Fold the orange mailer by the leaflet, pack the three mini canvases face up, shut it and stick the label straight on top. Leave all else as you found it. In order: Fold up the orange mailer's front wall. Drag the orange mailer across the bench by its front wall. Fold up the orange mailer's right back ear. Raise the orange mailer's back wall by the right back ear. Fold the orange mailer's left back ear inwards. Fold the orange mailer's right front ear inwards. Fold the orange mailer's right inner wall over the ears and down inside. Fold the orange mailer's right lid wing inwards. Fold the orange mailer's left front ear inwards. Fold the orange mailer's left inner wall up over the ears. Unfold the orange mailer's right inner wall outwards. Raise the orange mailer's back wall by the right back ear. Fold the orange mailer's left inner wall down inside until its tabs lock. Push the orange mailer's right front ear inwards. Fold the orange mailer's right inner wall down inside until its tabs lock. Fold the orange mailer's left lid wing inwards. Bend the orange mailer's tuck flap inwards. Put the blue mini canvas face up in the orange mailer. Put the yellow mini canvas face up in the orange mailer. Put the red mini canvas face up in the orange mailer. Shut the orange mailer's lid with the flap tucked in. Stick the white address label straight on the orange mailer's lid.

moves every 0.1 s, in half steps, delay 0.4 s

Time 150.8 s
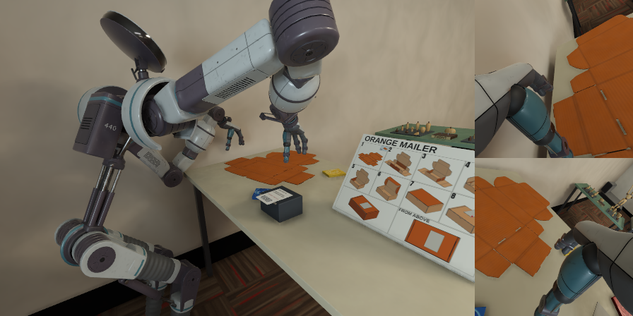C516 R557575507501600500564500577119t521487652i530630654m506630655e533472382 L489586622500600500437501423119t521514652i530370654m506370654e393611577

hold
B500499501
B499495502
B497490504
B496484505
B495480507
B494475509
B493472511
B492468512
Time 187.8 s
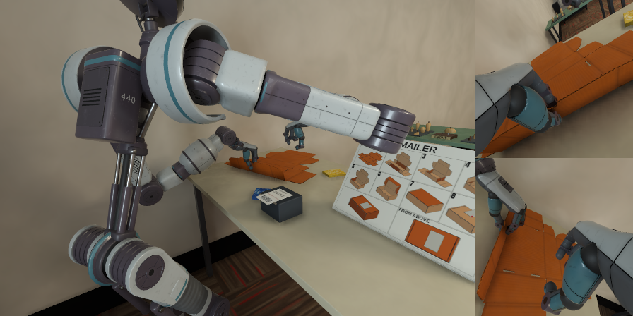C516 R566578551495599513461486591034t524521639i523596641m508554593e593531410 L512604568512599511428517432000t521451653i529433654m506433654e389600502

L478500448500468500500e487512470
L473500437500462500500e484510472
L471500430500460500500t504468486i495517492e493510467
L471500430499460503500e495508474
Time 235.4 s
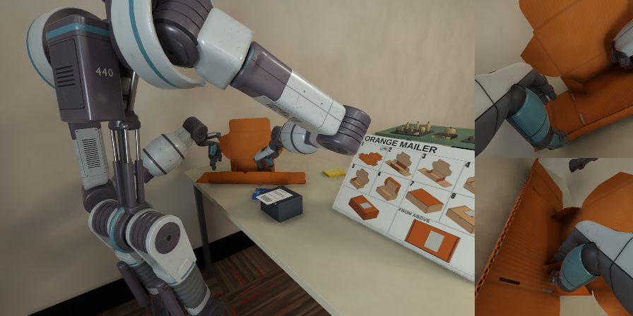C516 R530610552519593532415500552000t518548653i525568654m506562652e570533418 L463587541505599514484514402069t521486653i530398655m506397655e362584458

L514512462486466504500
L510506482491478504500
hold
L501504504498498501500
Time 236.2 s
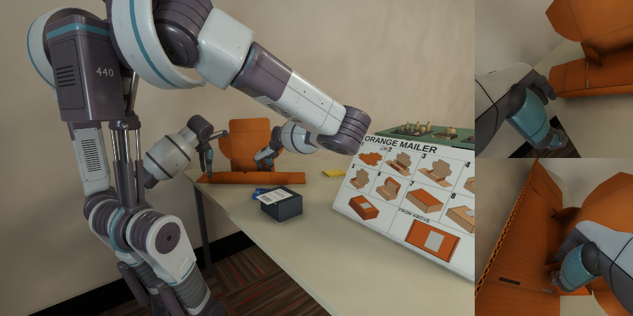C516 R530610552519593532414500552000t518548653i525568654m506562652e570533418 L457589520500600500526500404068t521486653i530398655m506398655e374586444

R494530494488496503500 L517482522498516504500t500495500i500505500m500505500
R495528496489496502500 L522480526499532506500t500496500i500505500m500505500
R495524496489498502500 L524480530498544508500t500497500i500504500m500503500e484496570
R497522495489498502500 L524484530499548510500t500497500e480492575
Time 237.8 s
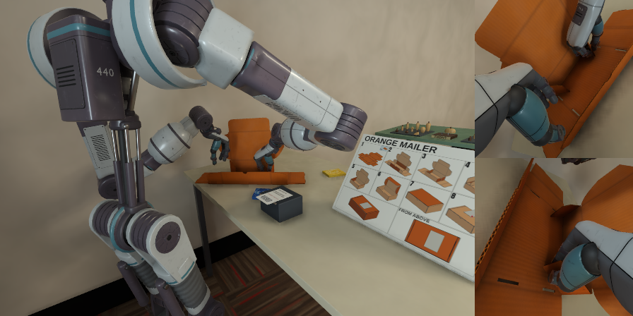C516 R530609552517596524414503551000t519548653i525568654m506562652e570531423 L471582539484598511440499420047t521476653i530408655m506408654e365579483

L521514529507552503500
L521516529508552502500
L519516526507550500500
L516514521507548500500
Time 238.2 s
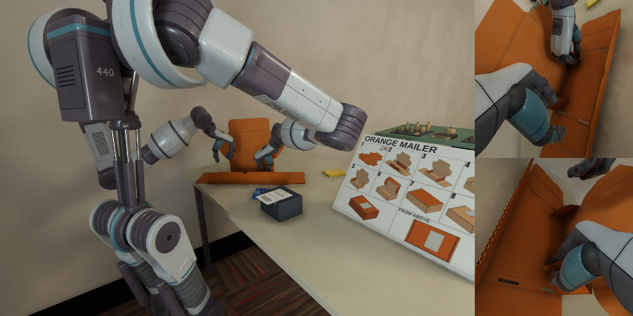C516 R530609552517596524414503551000t519548653i525568654m506562652e570531423 L476582546485596522416499446047t521476653i530408655m506408654e359573496

L513510516504540499500
L508508512503528498500
L504506507
L501506502
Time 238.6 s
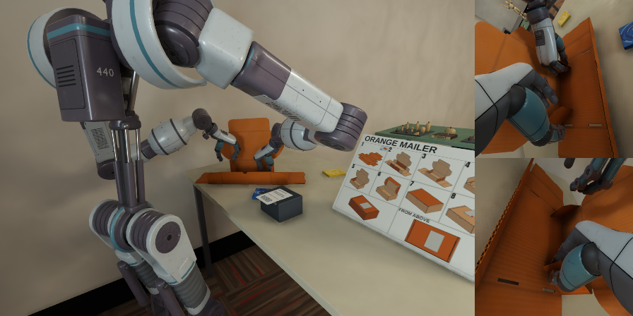C516 R530609552517596524414503551000t519548653i525568654m506562652e570531423 L480584552492594533402499479047t521476653i530408655m506408654e354565507

hold
hold
hold
hold
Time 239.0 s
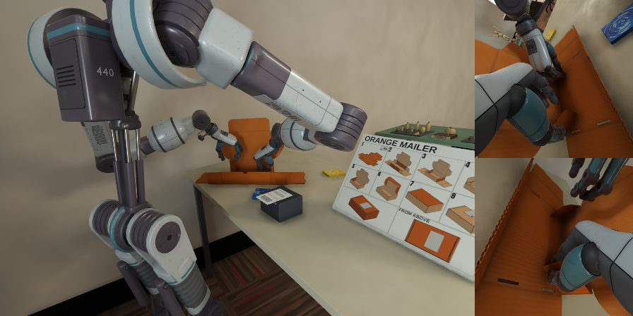C516 R530609552517596524414503551000t519548653i525568654m506562652e570531423 L482585555499593537400499500047t521476653i530408655m506408654e350561512

L499502498
L498500497
hold
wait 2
R498514497
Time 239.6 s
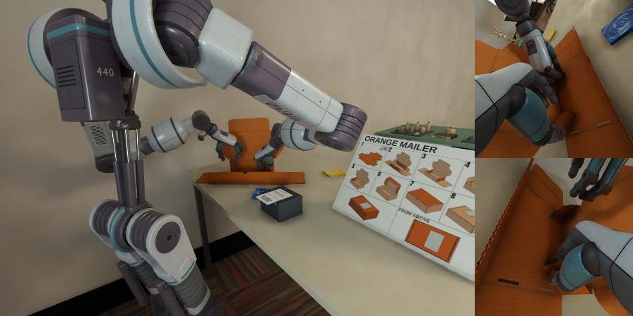C516 R530609552517596524414503551000t519548653i525568654m506562652e570531423 L482585554500593537400500499047t521476653i530408655m506408654e350561512

R498510497
R498508497
R498506497
hold
R496506498
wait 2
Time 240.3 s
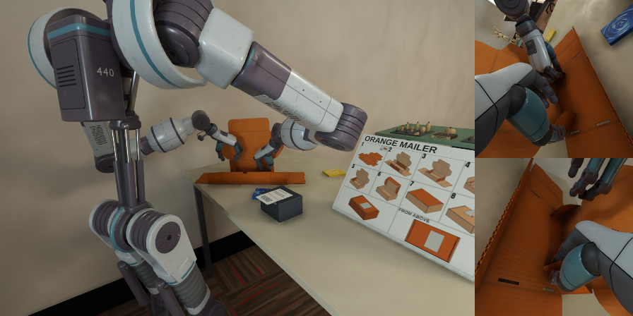C516 R530609552517596523414503551000t519548653i525568654m506563652e570531423 L482585554500593537400500499047t521476653i530408655m506408654e350561512

hold
hold
hold
L496518505498502501500
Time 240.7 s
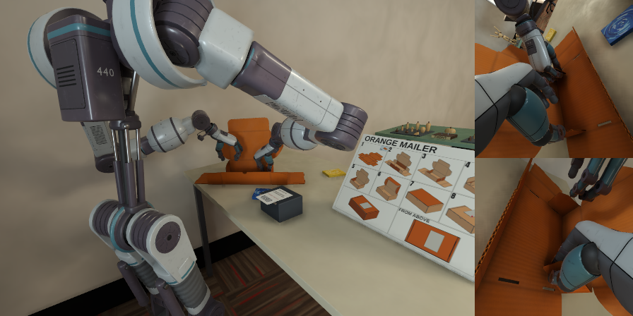C516 R530609552517596523414503551000t519548653i525567654m506563653e570531423 L482585554500593537400500499047t521476653i530408655m506408654e350561512

L492534510498504501500
L488550515500506500500
L487558516
L488564518500504500500
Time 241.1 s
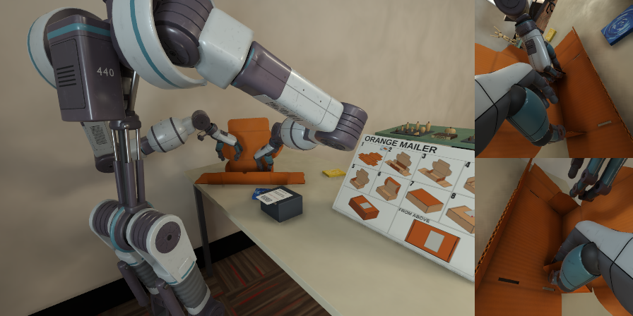C516 R530609552517596523414503551000t519548653i525567654m506563653e570531423 L482585554500593537400500499047t521476653i530408655m506408654e350561512

R499508498 L492562520500504500500
L498556518
L500548514
L502538511
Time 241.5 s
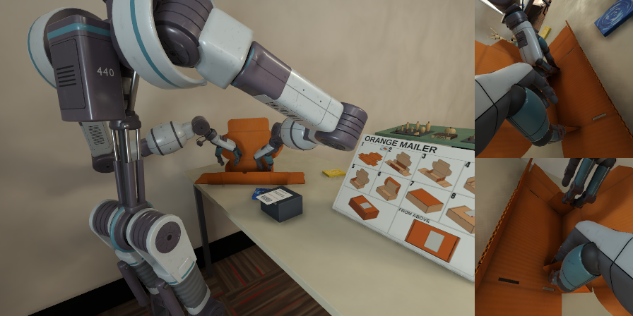C516 R530609552517596523414503551000t519548653i525567654m506563653e570531423 L480594557500593537400499503047t521476653i530408655m506408654e347560511

L504526509
L503514505
L501506502
Li500499500
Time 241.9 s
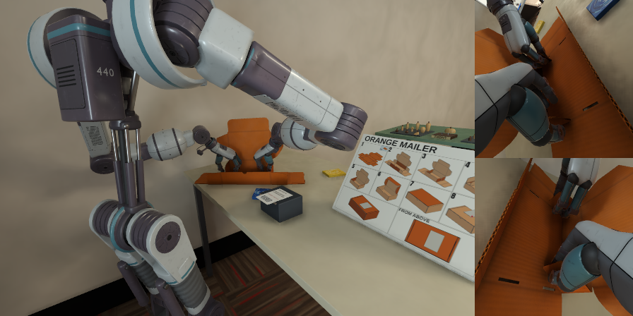C516 R530609552517596523414503551000t519548653i525567654m506563653e570531423 L479605560501593537400499504047t521476653i530408655m506408654e346561510

hold
Lt500499500i500501500m500502500
Lt500496500i500504500m500505500
hold
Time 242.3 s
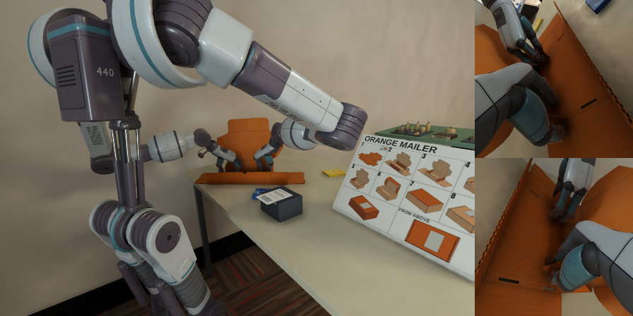C516 R530609552517596523414503551000t519548653i525567654m506563653e570531423 L480608562501593537400500504047t521476653i530409654m506408654e347561509

Lt500496500i500504500m500505500
Lt500497500i500505500m500505500
Lm500505500
Lt500497500i500505500m500505500
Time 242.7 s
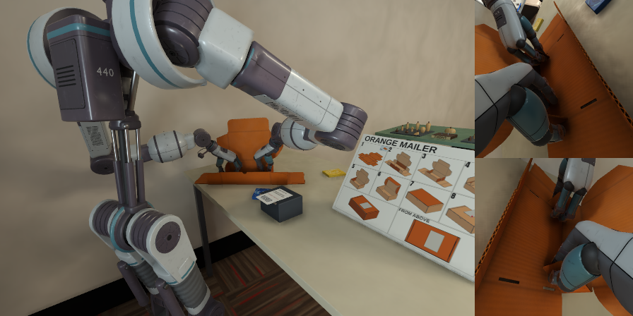C516 R530609552517596523414503551000t519548653i525567654m506563653e570531423 L480608561502593537400500504045t522475653i530410654m506410654e346561509

Lt500497500i500506500m500505500
Lm500505500
Lt500497500i501507499m500505500
Lt499497500i501507499m500505500
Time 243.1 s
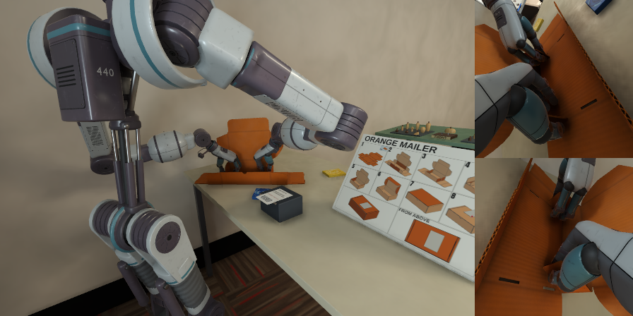C516 R530609552517596523414503551000t519548653i525567654m506563653e570531423 L480608561502593537400500504036t522471653i529412655m506417654e346561509

Lt499497500i500507499m500505500
Rt506531487m501491496 Lt500496500i500505500m500505500
Lt500496500i500505500m500505500
Lt500496500i500505500m500505500
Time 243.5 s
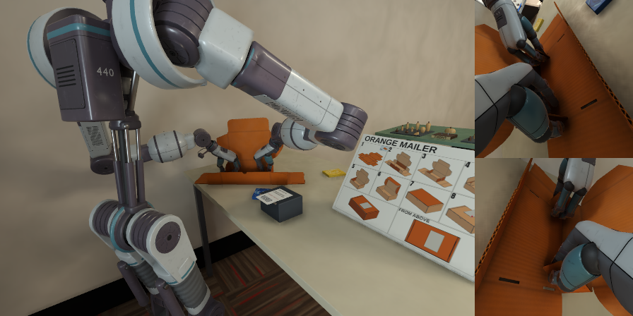C516 R530609552517596523414503551000t519548653i525567654m506563653e570531423 L480608561502593537400500504028t522468653i529416655m506423654e346561509

Lt500496500i500506500m500505500
Lt500496500i500507500m500505500
Lt500496500i500507499
Lt500496500i500509499
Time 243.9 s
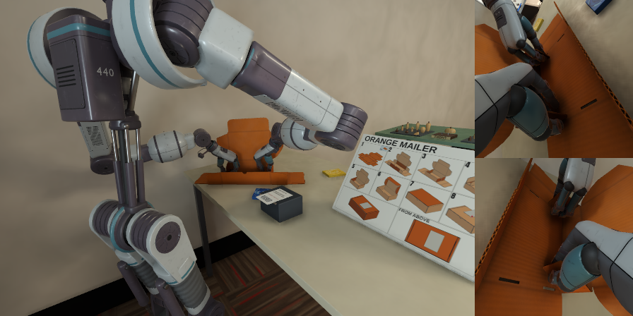C516 R530609552517596523414503551000t519548653i525567654m507563653e570531423 L480608561502593537400500504019t522464653i530421655m506429655e346561509

Lt500496500i501508499
Lt500496500i501506500
Lt500497499i500503499m500502499
Lt501486495i499509496m501506497
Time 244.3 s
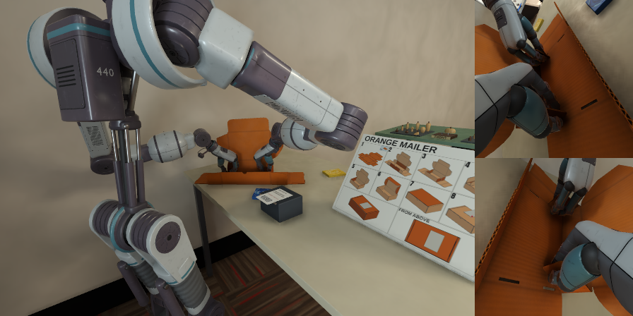C516 R530609552517596523414503551000t519548653i525567654m507563653e570531423 L480608561502593537400500504009t522460653i529426655m506435655e346561509

Lt502475490i499516492m501510495
Lt503471488i500517492m501513494
Lm501513494
L500500500i499515493
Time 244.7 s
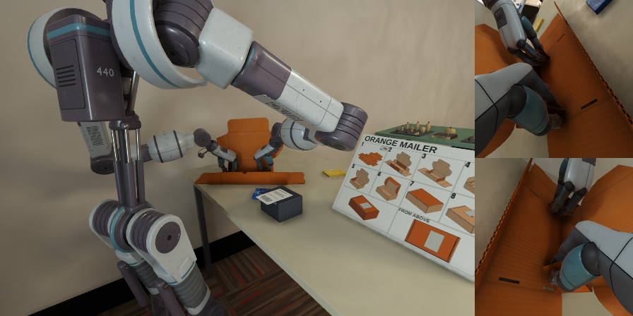C516 R530609552517596523414503551000t519548653i525567654m507563653e570531423 L480608561502593537400500504003t522456653i530432655m506435655e347561509

L499498498m501513493
hold
hold
hold
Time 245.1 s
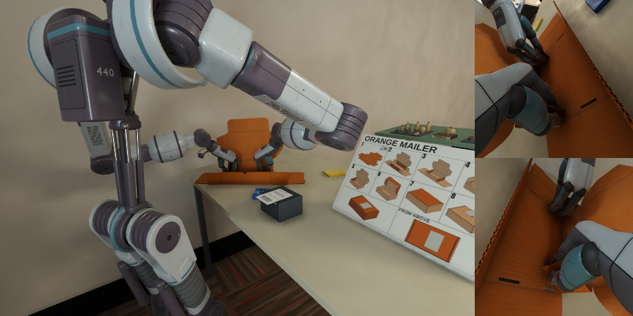C516 R530609552517596523414503551000t519548653i525567654m507563653e570531422 L480609562501593537400500505000t522453652i531436653m506436655e347561509

hold
hold
Rm500491494 L501502502
L501508502
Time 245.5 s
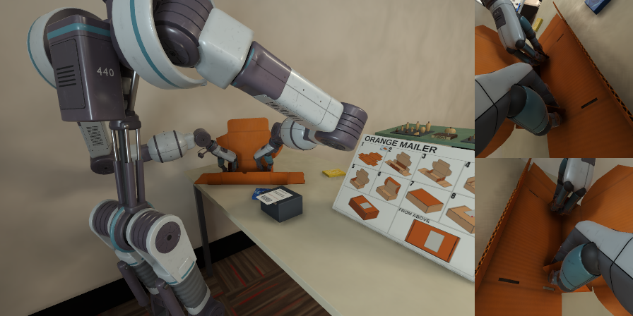C516 R530609552517596523414503551000t519548653i525567654m507563653e570531423 L480608561501593537400499505000t522453652i529436653m508436655e346561509

L500514500
L497518499
L498520501
L498526501
L497530502i500516493m499510495
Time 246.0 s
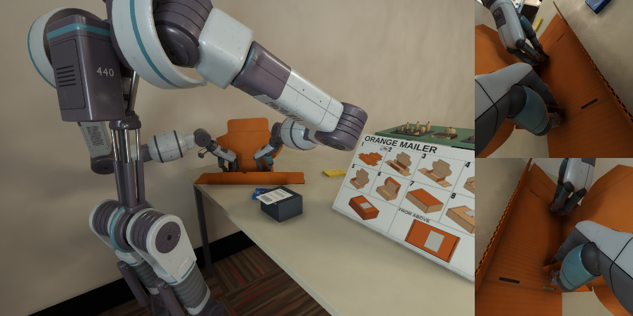C516 R530609552517596523414503551000t519548653i525567654m507564652e570531423 L480609561501593537400500505000t522453652i529436653m508436654e347561509

L496532501
L497534502
hold
hold
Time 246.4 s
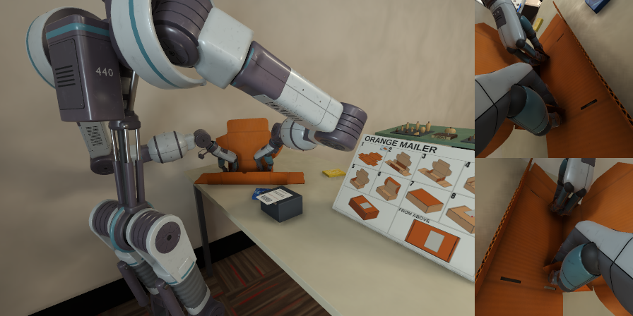C516 R530609551517596523414503551000t519548653i525567654m507564652e570531423 L480609561502593537400500504000t522453652i528436653m508437654e347561509

R503502498
R512500492 L496534505
R523498487
R529498486t505524491i504484493m500492496 L496532505
R522498490t502508498i501496499m500496499
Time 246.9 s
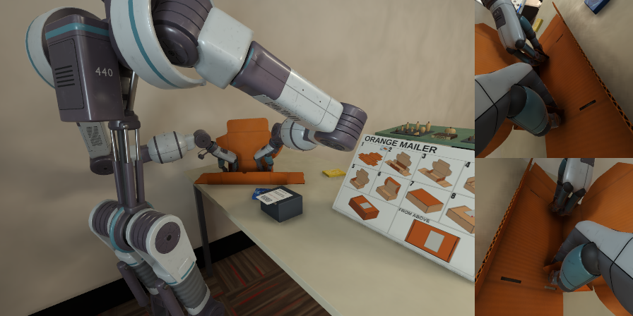C516 R530609551517596523414503551000t518548653i525567654m507564652e570531423 L480609561502593537400500505000t520454652i526437652m506437654e347562509

Rt501500500i499502500m500498499
Rt501499500m500498499
Ri499502500
Rt501499500i499502500m500498499
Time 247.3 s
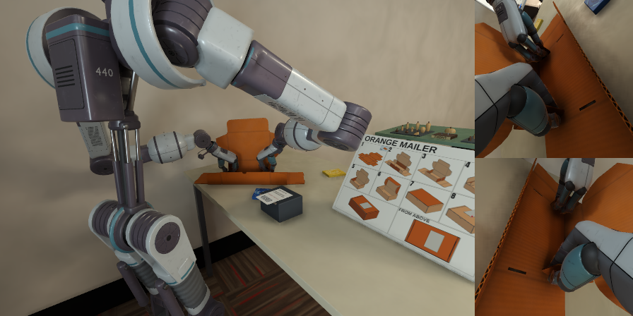C516 R534609548517596523414503551000t517548653i527565654m506567653e571531420 L480609561502593537400501505000t520453652i526437652m506437654e347562509

Rt500497499i499503500m500500498
Rt501493500i500508500m500504499
Rt502491500i502510500m500510499 L496534505
Rt503489501i502512501m500514500
Rt502490500i503511500m500514500
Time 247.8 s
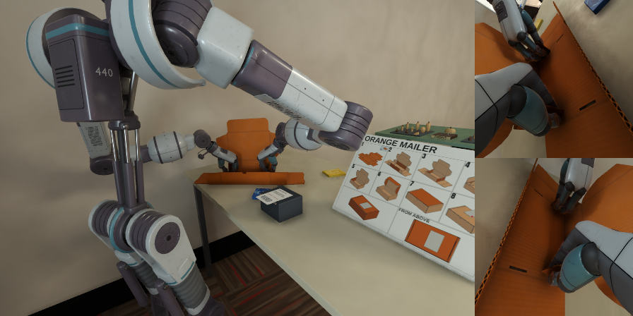C516 R534609548516596523414503551002t518546653i525568654m506569654e571530419 L480609561502593537400501505000t520453652i526437652m506437654e347562509

Ri503507500m500507501
hold
Rt501499500
R502500503
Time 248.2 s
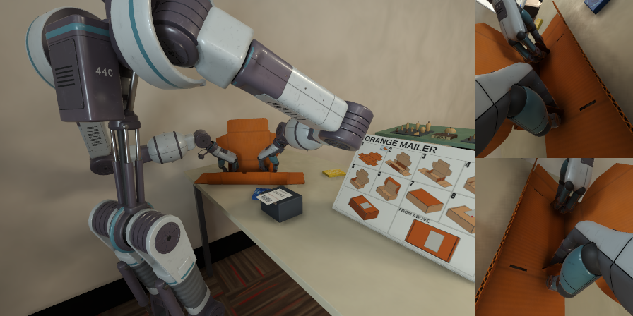C516 R534608548517596523414503551021t520537653i526578654m506579653e572530419 L480609561502593537400500505000t520454652i526437652m506437654e347562509

R503490501i501500500
R503478498
R503464493
R502454492
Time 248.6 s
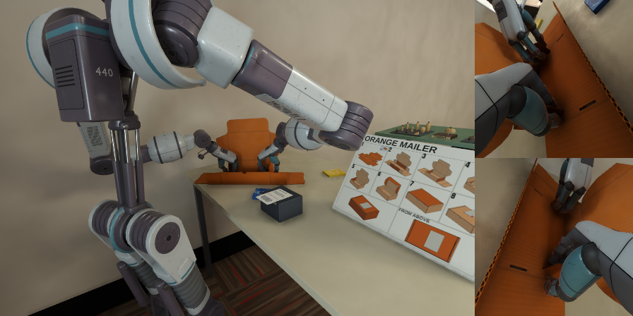C516 R534609548517596523414503551035t521531653i529585654m506586654e572530419 L480609561502593537400501505000t520454652i526437652m506437654e347562509

R502450492
R503452491
R504452488498502501500e519472485 L496536505
R503452486498508501500e521472481
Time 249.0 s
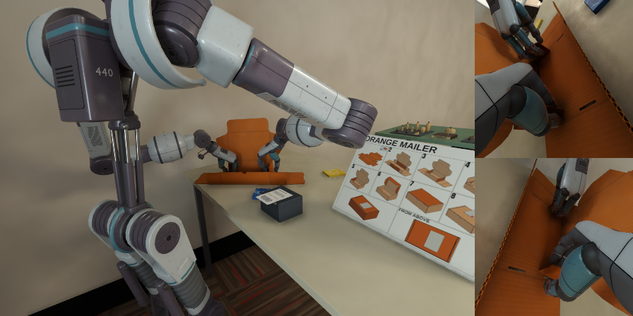C516 R535602546517596523414503551035t521531653i530585654m506586654e573528417 L480609561502593537400501505000t520454652i526437652m506437654e347562509

R504456476496524505500
R502466463493542507500t500497500i500503500m500502500
R507472452493552507500t500494500i500506500m500506500
R507484445494554506500t500491500i500509500m500509500
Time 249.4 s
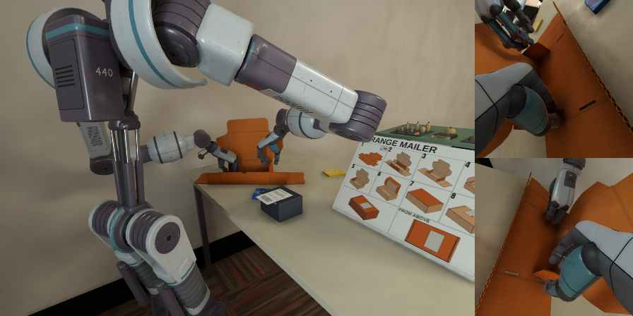C516 R535591543517596523415503552035t521531653i530585654m506586654e577523414 L480609561502593537400501505000t520454652i526437652m506437654e347562509

R509496444495554508500t500489500i500511500m500511500
R509500444497554509500t500488500i500511500m500511500
R508502447497554509500
R508502447497554509500
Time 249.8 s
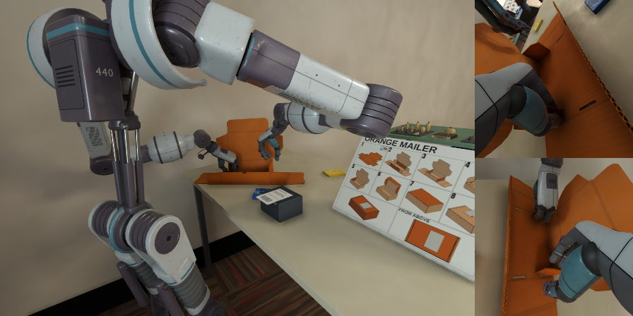C516 R536584534519597514434502575042t521527653i530589654m506590654e581519405 L480609561502593537400501505000t520454652i526437652m506437654e347562509

R507504448497552509500
R507504448498552508500
R504502452498554508500
R505502453498554508500
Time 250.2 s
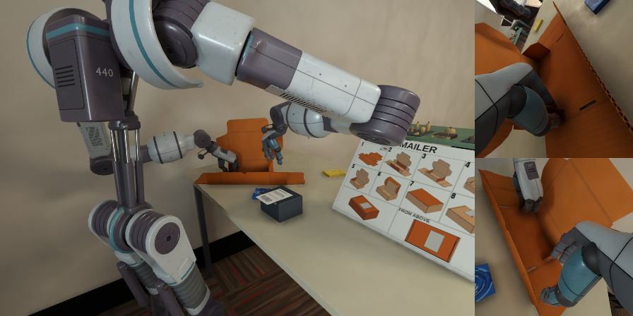C516 R537583521516599505467501594067t521514653i530601654m506602654e581520391 L480609561502593537400501505000t520454652i526437652m506437654e347562509

R505502456500554507500e489510464
R505504456500554507500e488510467
R502504463503554508500e485518477
R499506472503554508500
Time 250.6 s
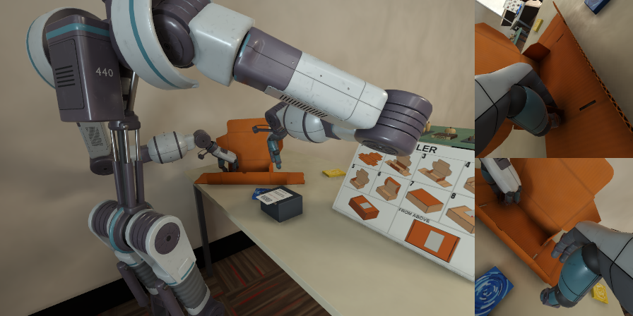C516 R538583509510600499505500600068t521514653i530602654m506602654e579523380 L480609561502593537400501505000t520454652i526437652m506437654e347562509

R495506482502554506500
R495504492502550506500
R494506499501532504500
hold
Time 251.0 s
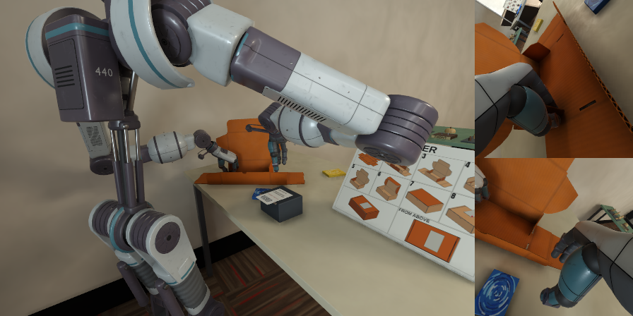C516 R538583500503600499543499590068t521514653i530602654m506602654e576525373 L480609561502593537400501505000t520454652i526437652m506437654e347562509

hold
hold
hold
hold
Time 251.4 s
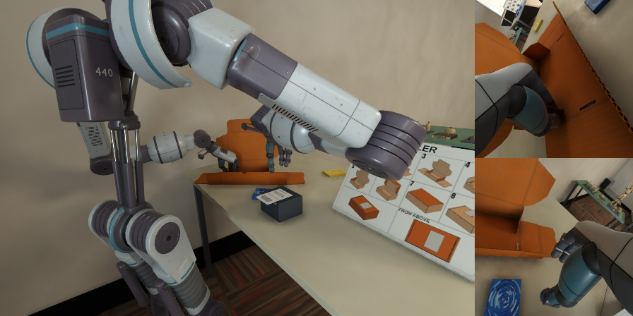C516 R537583497499600502567500574068t521514653i530602654m506602654e572532373 L480609561502593537400501505000t520454652i526437652m506437654e347562509

R499500506
hold
hold
hold
R504534507
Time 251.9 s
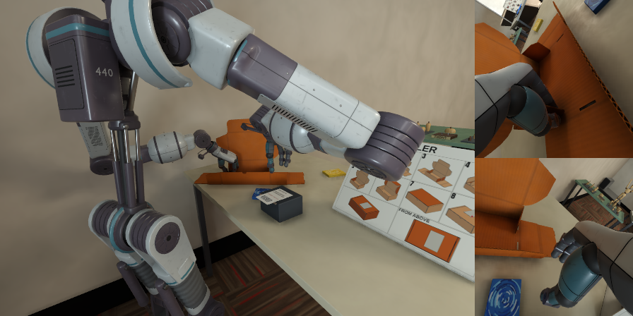C516 R537583498499600501567500575068t521514653i530602654m506602654e571533374 L480609561502593537400501505000t520454652i526437652m506437654e347562509

R505566511
R506584513e483524499
R505580516e483524504
R505580518e482526505
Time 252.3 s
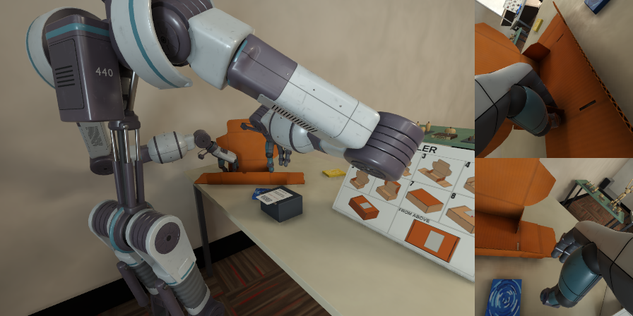C516 R536583498499600501567500575068t521514653i530602654m506602654e571533374 L480609561502593537400501505000t520454652i526437652m506437654e347562509

R505576523e481526508
R517550537501490497500
R527522549499480498500
R531502558499470498500i500501500
